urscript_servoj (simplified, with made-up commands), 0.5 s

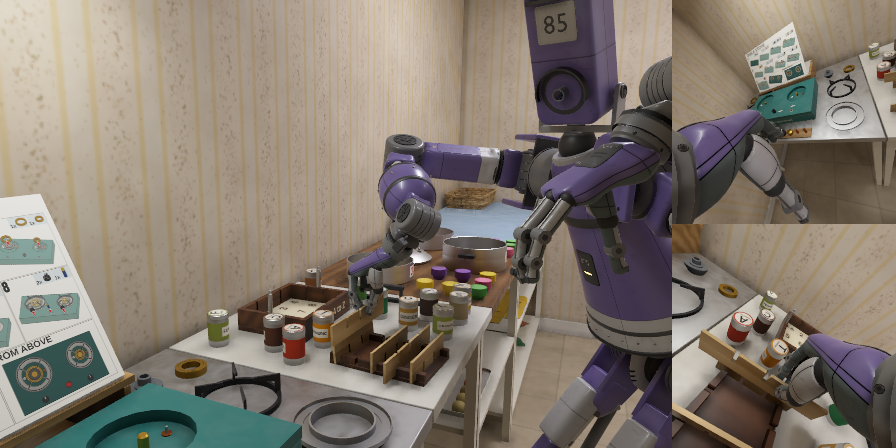R joints 125 20 -114 110 62 -91 132, 497 -64 930, 1 0 -100, 78 -62 1, 0, tips 15 39 124, 24 55 125, 6 54 125, -10 40 60. L joints 28 71 46 117 80 -106 13, 369 443 1147, 0 0 -100, -100 0 0, 96, tips 15 12 123, 21 -106 124, 4 -106 125, -13 -107 122. Torso joints 433. Base. Camera 702 954 1292, -14 -98 -17, -99 14 -1
right: servoj([2.1808, 0.3545, -1.9923, 1.9189, 1.0764, -1.5905, 2.3000])
right: rq_move(255)
right: set_thumb([0.015, 0.039, 0.124])
right: set_index([0.024, 0.055, 0.125])
right: set_middle([0.006, 0.054, 0.125])
right: set_ring([-0.010, 0.040, 0.060])
left: servoj([0.4959, 1.2327, 0.8040, 2.0488, 1.3979, -1.8482, 0.2329])
left: rq_move(0)
left: set_thumb([0.015, 0.012, 0.123])
left: set_index([0.021, -0.106, 0.124])
left: set_middle([0.004, -0.106, 0.125])
left: set_ring([-0.013, -0.107, 0.122])
set_torso([0.433])
set_base([0.000, 0.000, 0.0000])

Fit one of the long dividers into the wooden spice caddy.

right: servoj([2.2722, 0.5524, -1.9971, 1.7530, 1.0712, -1.4145, 1.9327])
right: set_thumb([0.017, 0.055, 0.119])
right: set_index([0.022, 0.048, 0.123])
right: set_middle([0.005, 0.047, 0.122])
right: set_ring([-0.010, 0.041, 0.057])
left: servoj([0.4938, 1.2308, 0.8018, 2.0502, 1.3955, -1.8469, 0.2327])
set_base([0.000, 0.000, -0.0001])
